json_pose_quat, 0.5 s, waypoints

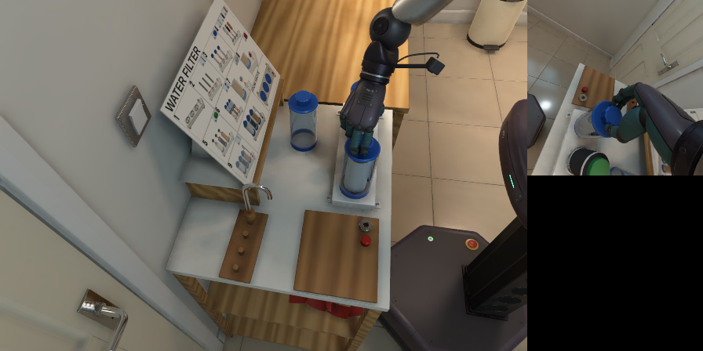R 430 -4 217, 0 0 -100, 28 96 0, 34, tips 14 21 124, 24 70 125, 6 71 125, -10 41 59, -21 40 53. Base. Camera 484 547 868, 19 -54 -82, -98 -20 -9
{"arm": {"position": [0.430, -0.004, 0.217], "rotation": [0.000, -0.139, -0.990, 0.002], "gripper": 0.034, "thumb": [0.014, 0.021, 0.124], "index": [0.024, 0.070, 0.125], "middle": [0.006, 0.071, 0.125], "ring": [-0.010, 0.041, 0.059], "little": [-0.021, 0.040, 0.053]}, "base": [0.000, 0.000, 0.000]}

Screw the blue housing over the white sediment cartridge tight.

{"arm": {"position": [0.431, -0.003, 0.217], "rotation": [0.000, -0.582, -0.814, 0.000], "gripper": 0.019, "thumb": [0.019, 0.056, 0.112], "index": [0.022, 0.054, 0.120], "middle": [0.005, 0.055, 0.119], "ring": [-0.010, 0.042, 0.057], "little": [-0.021, 0.041, 0.051]}}
